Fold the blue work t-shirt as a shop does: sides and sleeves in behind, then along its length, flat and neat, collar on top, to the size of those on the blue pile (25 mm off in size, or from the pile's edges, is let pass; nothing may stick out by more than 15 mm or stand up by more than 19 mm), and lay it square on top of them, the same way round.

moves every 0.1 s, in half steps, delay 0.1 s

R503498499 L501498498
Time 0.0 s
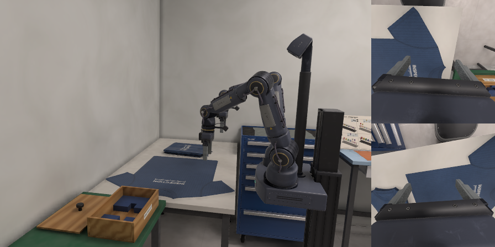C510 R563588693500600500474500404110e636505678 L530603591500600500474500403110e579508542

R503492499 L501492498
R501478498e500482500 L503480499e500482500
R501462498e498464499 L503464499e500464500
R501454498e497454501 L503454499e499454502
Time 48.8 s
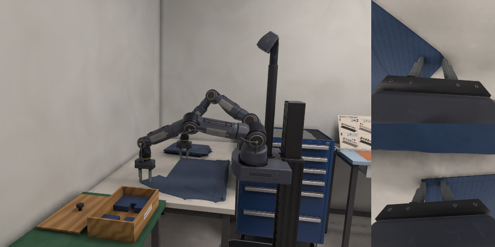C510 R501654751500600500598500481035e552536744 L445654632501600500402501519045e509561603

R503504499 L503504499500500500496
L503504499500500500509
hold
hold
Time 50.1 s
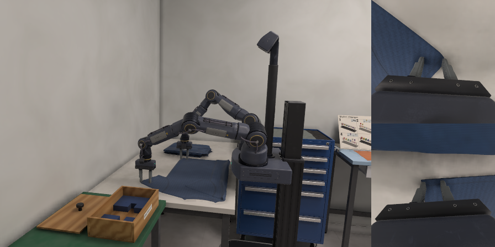C510 R502655751500600500598500481029e552536744 L445654632500600500402500519040e510561603

R508504498499500502493 L511504497500500500490
R508504498 L511504497
R508504498500500500496 L511504497499500497490
L511504497
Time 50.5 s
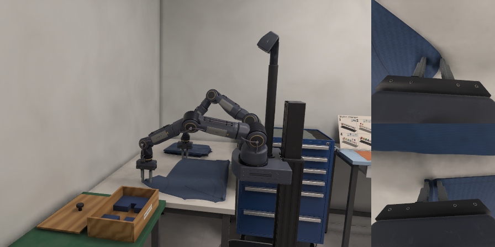C510 R503655751499600500598501481015e553535744 L447654632499600500402499520034e510559602

R508504498500500500495 L511504497
R509504496 L511504497500500500490
R509504496498500499497 L511504497500500500490
R511504497 L511504497500500500490
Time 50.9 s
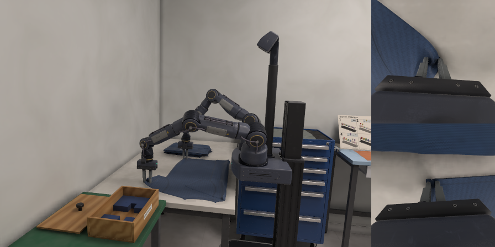C510 R504654750500600500598501481005e553535744 L448654631500600500402500520024e510558601

R508504498500500500503 L511504497
L508504498500500500490
L505504499500500500494
hold
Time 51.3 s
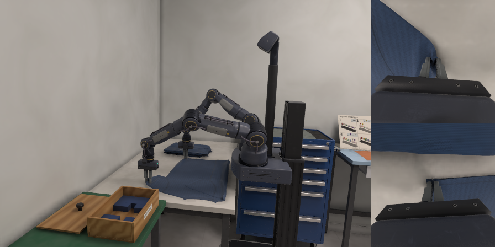C510 R504654750499600500598501481004e553534744 L449654631499600500402499519014e510556601

R505504499500500500495
L503504499501500498495
hold
hold
